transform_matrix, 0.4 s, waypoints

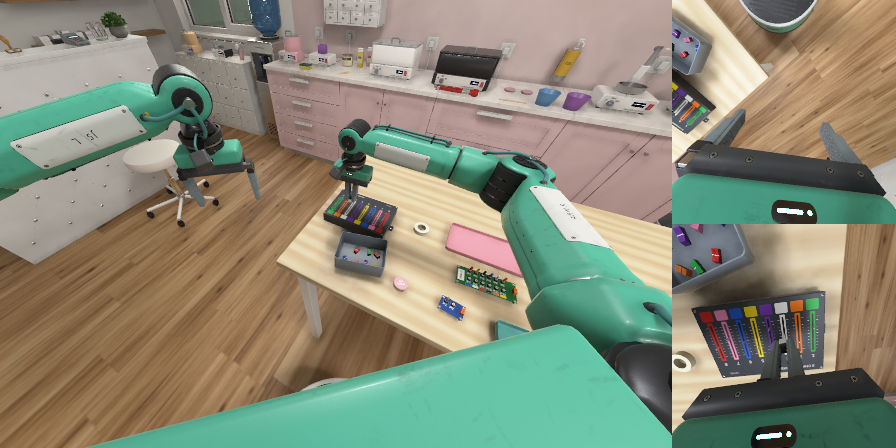R 676 -184 887, 0 0 -100, 60 80 0, 10. L 562 137 1043, 0 0 -100, 0 100 0, 110. Camera 134 -17 1375, 66 -14 -74, -21 -98 0
right matrix: -0.797 0.604 -0.002 0.676 0.604 0.797 0.003 -0.184 0.003 0.001 -1.000 0.887; gripper: 0.010
left matrix: -1.000 0.000 -0.002 0.562 0.000 1.000 0.001 0.137 0.002 0.001 -1.000 1.043; gripper: 0.110

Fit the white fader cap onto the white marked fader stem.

right matrix: -0.762 0.647 0.006 0.682 0.647 0.762 -0.003 -0.187 -0.006 0.002 -1.000 0.886; gripper: 0.000
left matrix: -1.000 0.000 -0.001 0.561 0.000 1.000 0.002 0.137 0.001 0.002 -1.000 1.043
